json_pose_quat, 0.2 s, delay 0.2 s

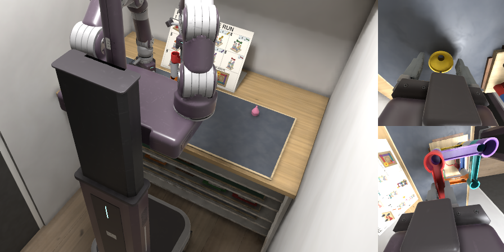R 384 0 288, 0 -1 -100, -100 0 0, 20. L 441 230 47, 0 0 -100, -40 -91 0, 80. Base. Camera -679 -491 1111, 64 27 -72, 45 -89 6
{"right": {"position": [0.384, 0.000, 0.288], "rotation": [0.005, 0.706, -0.709, 0.002], "gripper": 0.020}, "left": {"position": [0.441, 0.230, 0.047], "rotation": [0.000, -0.979, 0.206, 0.002], "gripper": 0.080}, "base": [0.000, 0.000, 0.000]}

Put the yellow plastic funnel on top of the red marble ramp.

{"right": {"position": [0.384, 0.000, 0.277], "rotation": [0.004, 0.706, -0.709, 0.002], "gripper": 0.000}, "left": {"position": [0.441, 0.230, 0.044], "rotation": [0.000, -0.979, 0.206, -0.001], "gripper": 0.046}}
